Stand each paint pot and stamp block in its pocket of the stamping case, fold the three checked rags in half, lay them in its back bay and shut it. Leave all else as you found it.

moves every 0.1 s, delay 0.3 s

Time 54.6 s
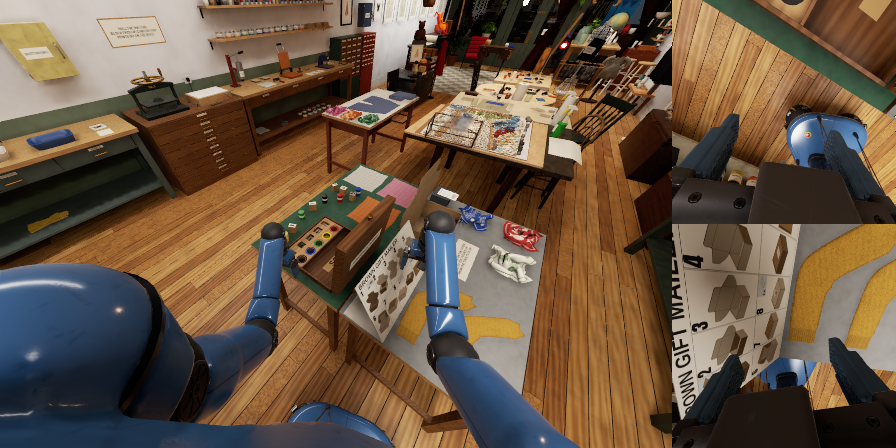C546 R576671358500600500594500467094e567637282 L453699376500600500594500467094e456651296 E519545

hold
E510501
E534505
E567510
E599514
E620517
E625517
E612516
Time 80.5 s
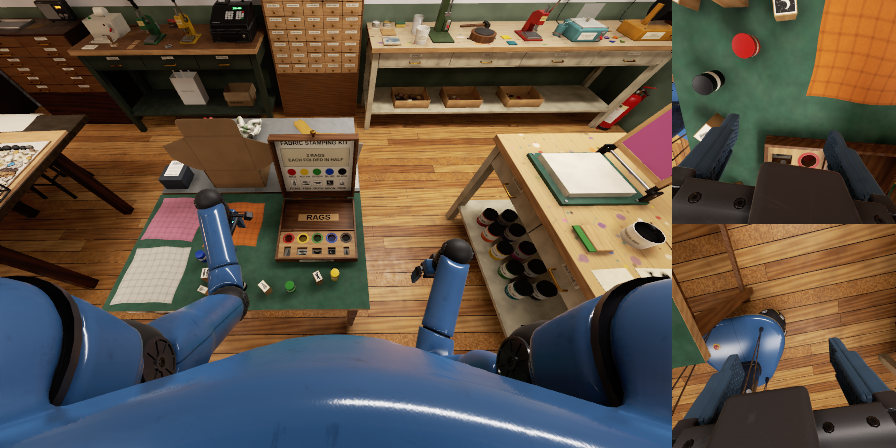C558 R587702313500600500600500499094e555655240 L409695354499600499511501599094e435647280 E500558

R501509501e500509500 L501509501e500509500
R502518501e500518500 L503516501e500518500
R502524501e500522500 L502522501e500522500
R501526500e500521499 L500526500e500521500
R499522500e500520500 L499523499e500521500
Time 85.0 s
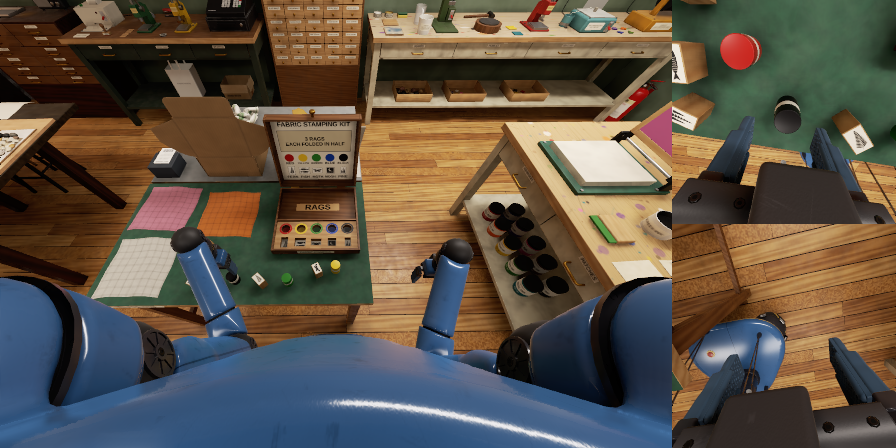C558 R588701314500600500600500499094e557655241 L407694320500600500600500499063e445654254 E500558

hold
L501500501
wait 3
L501505499500500500495
L502512498
L503521497
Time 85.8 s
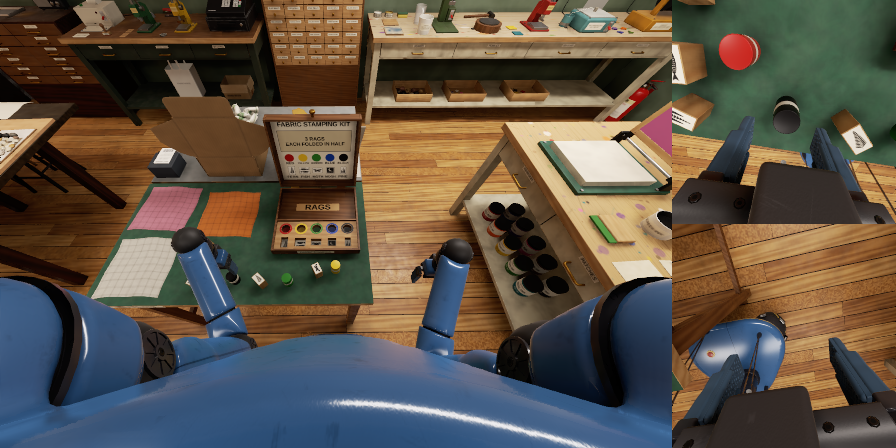C558 R588701314500600500600500499094e557655241 L407694321500600500600500499063e446654254 E500558

L503526498500500501495
L502523499
L501515499
L500507500
L499502500
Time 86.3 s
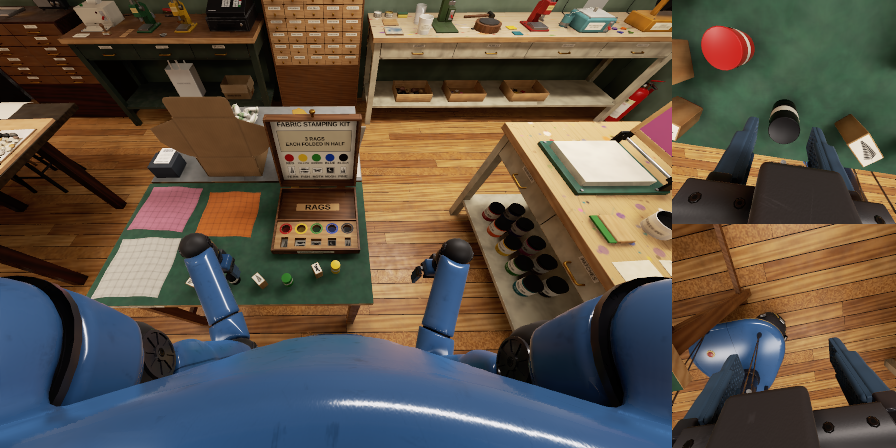C558 R588701314500600500600500499094e557655241 L408704320500600500600500499055e447655251 E500558

hold
L500500500500500500495
hold
hold
hold
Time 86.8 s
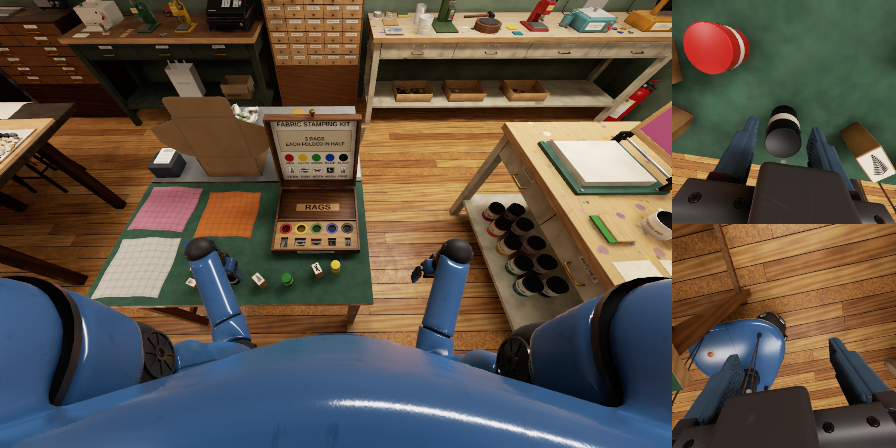C558 R588701314500600500600500499094e557655241 L408707320499600500600501499055e447655251 E500558

hold
L500499499500500500495
hold
L500500500500500500495
hold
L500500500500500500495
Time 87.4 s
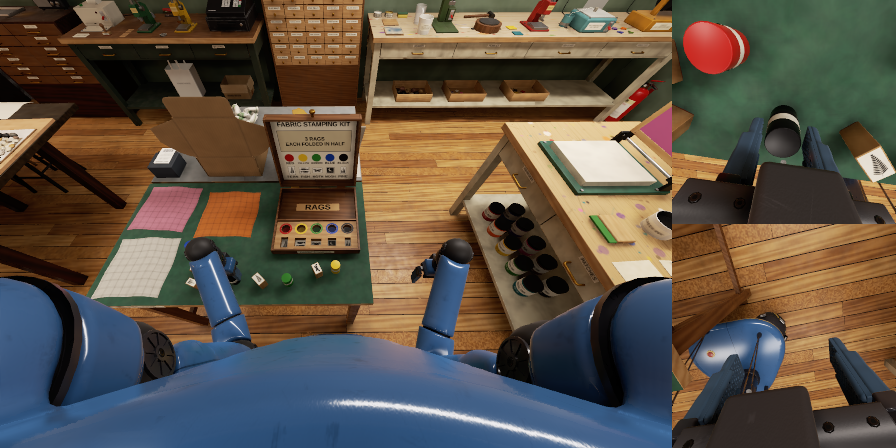C558 R588701314500600500600500499094e557655241 L408706319499600500600501499045e447655250 E500558

hold
L500500500500500500495
hold
L500500500500500500495
hold
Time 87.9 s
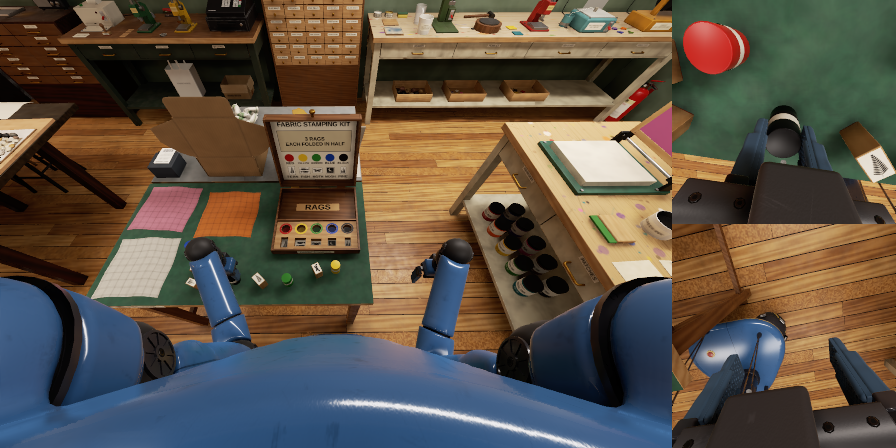C558 R588701314500600500600500499094e557655241 L408706320499600500600501499035e447655251 E500558

hold
L500494500
L501487500
L503478502
L507471504
L517471508500500499500
L527476513
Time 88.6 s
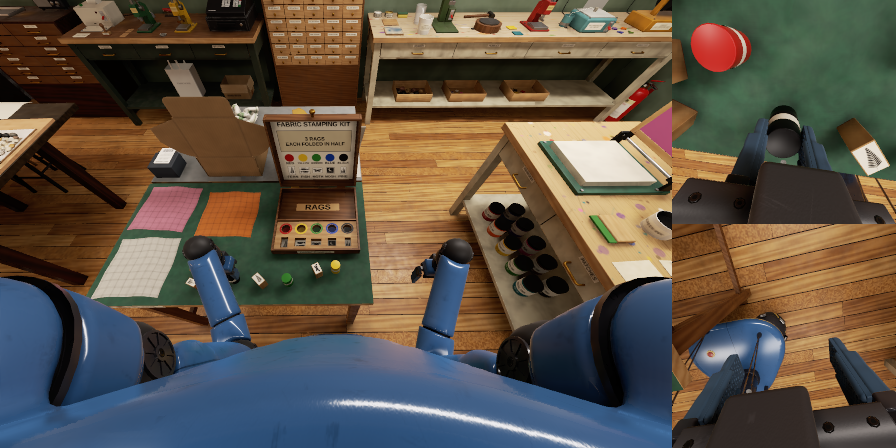C558 R588701314500600500600500499094e557655241 L409701320499600500600501499035e447655251 E500558

L535485518
L540493520
L542498520
L542499521
L542499521
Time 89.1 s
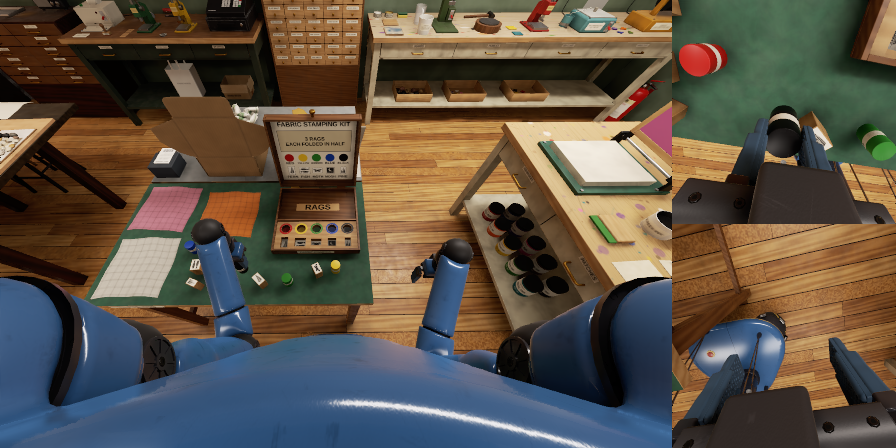C558 R588701314500600500600500499094e557655241 L424691327500600500600500499035e447654255 E500558

L542500521
L543500521
L543499522
L542500522
L542500521
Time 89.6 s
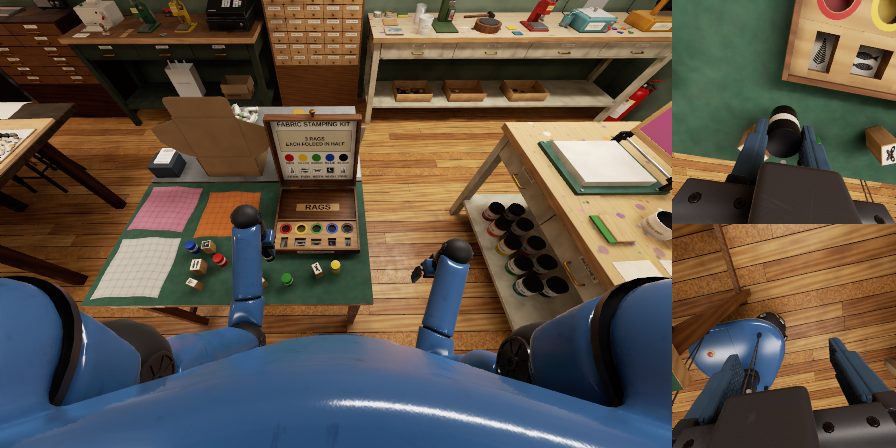C558 R588701314500600500600500499094e557655241 L448690339500600500600500499035e450653262 E500558

L542499521
L542499521
L542499521
L542499521
L542499521
